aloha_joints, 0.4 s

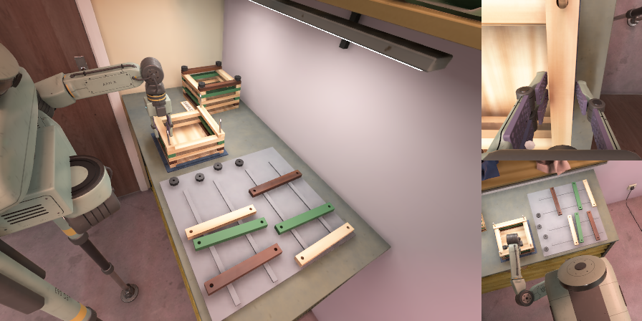R joints -111 106 72 115 -113 -99 82, 489 310 111, 0 0 -100, -100 1 0, 38. Torso joints 618. Base. Camera 357 -448 674, 41 59 -69, 87 -49 10
[-1.939, 1.858, 1.252, 2.014, -1.970, -1.720, 1.426, 0.32, 0.618, 0.000, 0.000, 0.000]

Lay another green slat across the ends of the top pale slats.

[-1.928, 1.921, 1.172, 1.940, -2.050, -1.786, 1.433, 0.31, 0.618, 0.000, 0.000, 0.000]
